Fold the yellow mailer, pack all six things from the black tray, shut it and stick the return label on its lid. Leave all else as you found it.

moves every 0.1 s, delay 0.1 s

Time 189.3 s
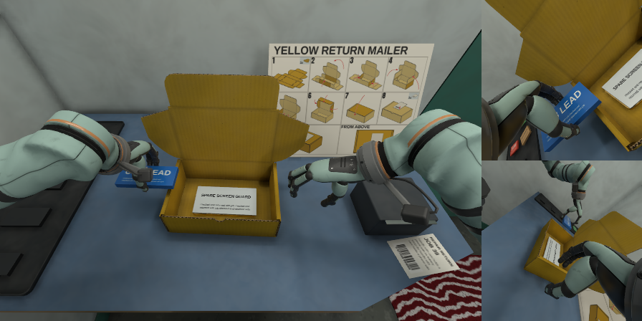C548 R534590306487599504407486534045t512511604i517568606m504568605e612590263 L458595322499600500496500400047t513492605i517432605m503432605e389568273 E500535

L550499498500500499500e541506534
L550499498e544505532
L551499498e545502529
L549501498t500485498i500509499e545501523
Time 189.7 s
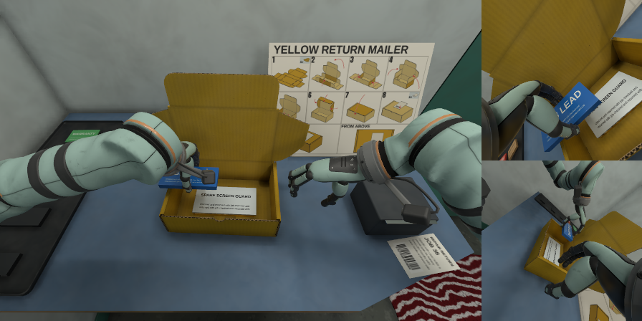C548 R534590306487599504407486534045t512511604i517568606m504568605e612589263 L480595321500600499496499400047t513492605i517432605m503432605e408569287 E500535

L537512497
L523525497
L510533498
L502535499
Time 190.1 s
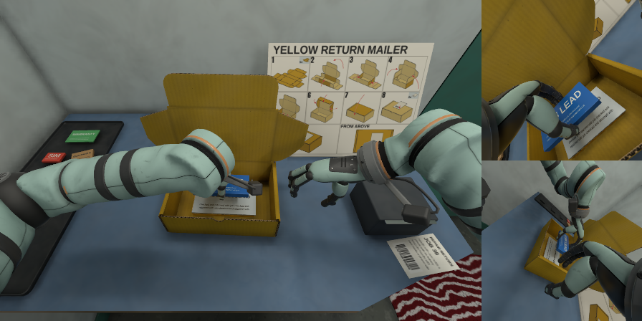C548 R534590306487599504407486534045t512511604i517568606m504568605e612589263 L492605321500600499496499400047t512491604i518432605m503432605e418576290 E500535

L499528499
L499519499
L499510499
hold
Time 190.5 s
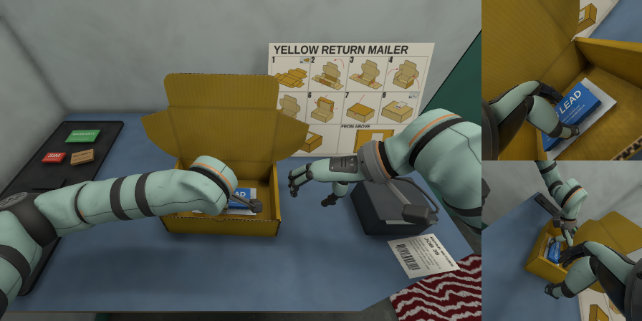C548 R534590306487599504407486534045t512511604i517568606m504568605e612589263 L492615321500600499496499400047t512491604i518432605m503432605e418582287 E500535

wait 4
L499499499
L498499499
hold
hold
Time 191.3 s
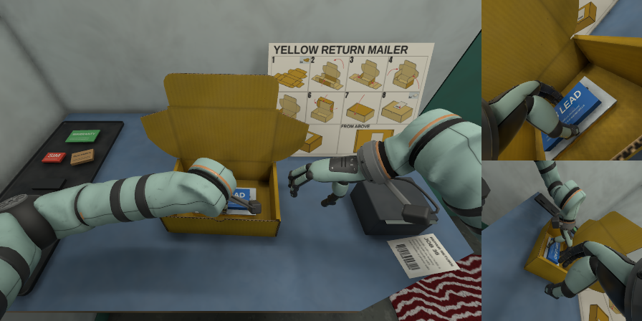C548 R534590306487599504407486534045t512511604i517568606m504568605e612589263 L492615321500600500496500400047t512491604i518432605m503432605e418582287 E500535

hold
Lt500492500i500505500m500503500
Lt500499500i500501500m500501500
Lt500501500i500499500m500499500
Lt500501500i500498500m500498500
Lt500501500i500498500m500497500
Lt500502500i500497500m500497500
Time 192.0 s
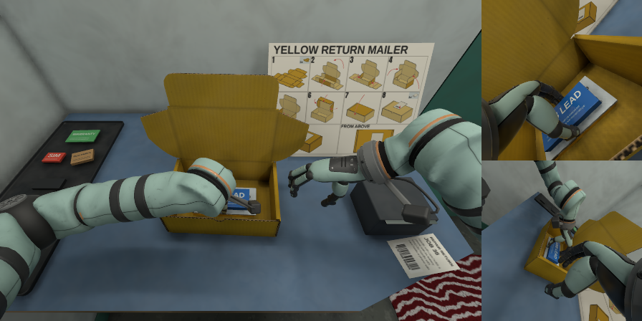C548 R534590306487599504407486534045t512511604i517568606m504568605e612589263 L492615321500600500496500400052t512494604i518430605m503430605e418582287 E500535

Lt500504500i500495500m500495500
Lt500502500i500496500
hold
hold
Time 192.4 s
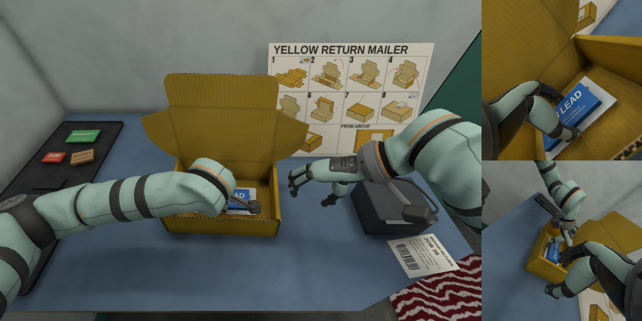C548 R534590306487599504407486534045t512511604i517568606m504568605e612589263 L492615321500600500496500400058t512496605i518426605m503425605e418582287 E500535

L500493498
L500483498
L499472499
L497460500
